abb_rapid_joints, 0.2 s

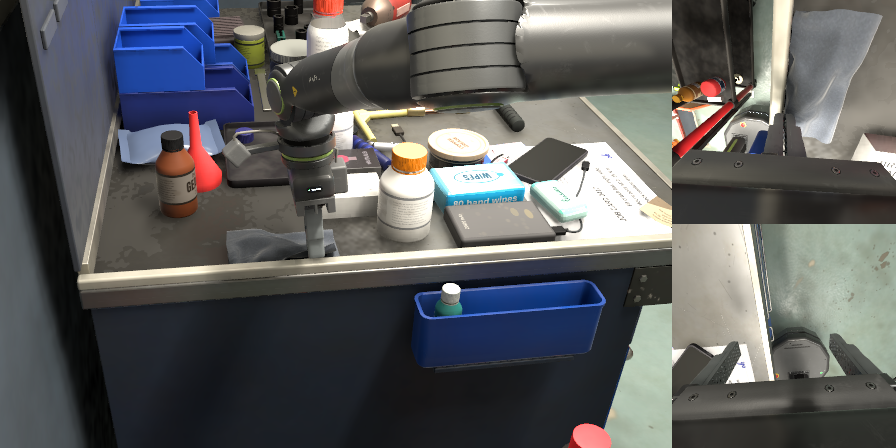R joints 60 -21 57 -5 -115 28, 596 65 992, 0 0 -100, 0 -100 0, 110. L joints -29 91 79 101 -70 69, 268 683 930, -10 -7 -99, 99 -1 -10, 2. Torso joints 761. Camera -534 794 1496, 82 -14 -55, -15 -99 3
T_ROB_R: MoveAbsJ [60.4,-20.8,57.2,-4.6,-114.7,28.2], vmax, fine, tool0;
T_ROB_R: g_MoveTo 110.0;
T_ROB_L: MoveAbsJ [-29.3,91.1,78.8,100.6,-69.6,68.7], vmax, fine, tool0;
T_ROB_L: g_MoveTo 1.9;
Set_torso [760.7];

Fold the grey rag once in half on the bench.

T_ROB_L: MoveAbsJ [-30.1,91.4,80.5,100.6,-66.5,72.1], vmax, fine, tool0;
T_ROB_L: g_MoveTo 3.4;
